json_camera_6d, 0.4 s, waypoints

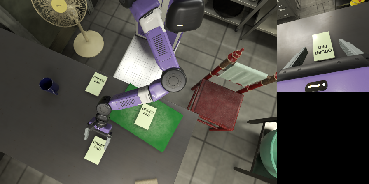R -234 277 929, -30 82 49, -92 -39 9, 110. Camera 1928, 1 -24 -97
{"arm": {"position": [-0.234, 0.277, 0.929], "rotation": [-0.265, 0.425, -0.866, -0.916, -0.390, 0.089], "gripper": 0.110}}

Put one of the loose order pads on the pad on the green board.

{"arm": {"position": [-0.247, 0.343, 0.984], "rotation": [-0.270, 0.423, -0.865, -0.913, -0.398, 0.090], "gripper": 0.110}}
